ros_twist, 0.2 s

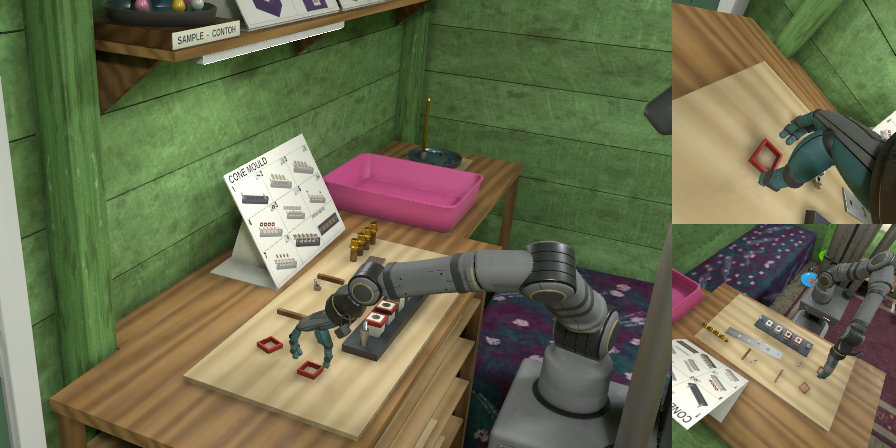R 530 216 47, 0 -1 -100, 100 -6 0, 52, tips 12 7 105, 18 72 106, 3 72 105. Base. Camera -1 1325 854, 38 -84 -39, -90 -43 5

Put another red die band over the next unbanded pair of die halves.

twist: {linear: {x: 0.002, y: -0.001, z: -0.020}, angular: {x: 0.00, y: 0.00, z: 0.00}}
gripper: {position: 0.051}
thumb: {thumb_x: 0.000, thumb_y: 0.017, thumb_z: 0.000}
index: {index_x: 0.000, index_y: -0.012, index_z: 0.000}
middle: {middle_x: 0.000, middle_y: -0.013, middle_z: 0.000}
cmd_vel: {linear: {x: 0.000, y: 0.000}, angular: {z: 0.00}}
